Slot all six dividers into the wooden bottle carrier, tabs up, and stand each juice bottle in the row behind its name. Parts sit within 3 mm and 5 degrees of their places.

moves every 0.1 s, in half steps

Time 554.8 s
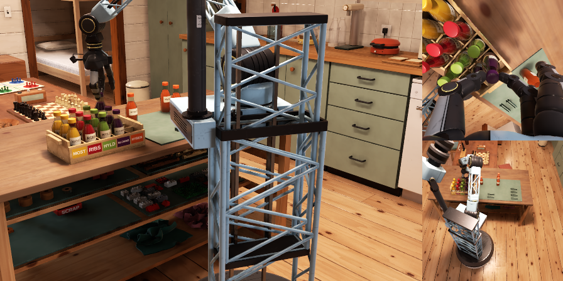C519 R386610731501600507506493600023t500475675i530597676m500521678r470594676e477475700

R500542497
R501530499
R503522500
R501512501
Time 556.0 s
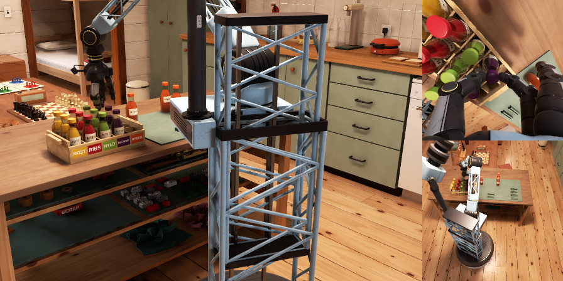C519 R386620731500600507506493600023t500475675i530597676m500522678r470594676e473478702

hold
Rt500499500
R500498500t500499500m500500499
R501476501t500497500i500502499m500503500r500502499e513492502
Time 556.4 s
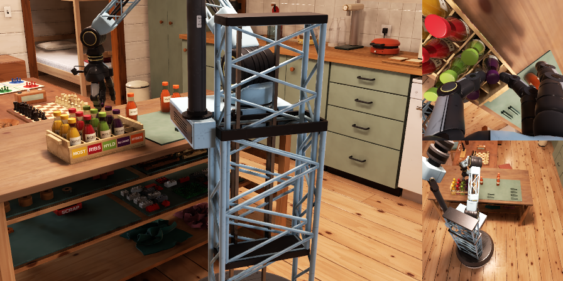C519 R386621731501600507506493600027t500474675i530597676m500524678r470594676e473479702

R504454507t500492500i500510494m500508500r500511495
R519444534t500489500i500516490m500511500r500520489
R534452564t500488500i500520487m500512500
R549472592t500492500i500516489r500516490
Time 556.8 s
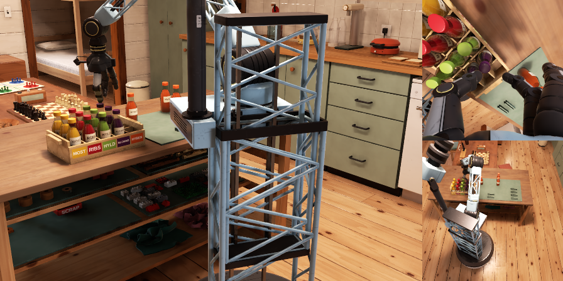C519 R389611737500600508506492600046t500464676i530611667m500533678r470610668e479475702

R554490603i500512491r500512491
R554498606i500507494r500510492e540518545
R554500603
R554498603i500503498
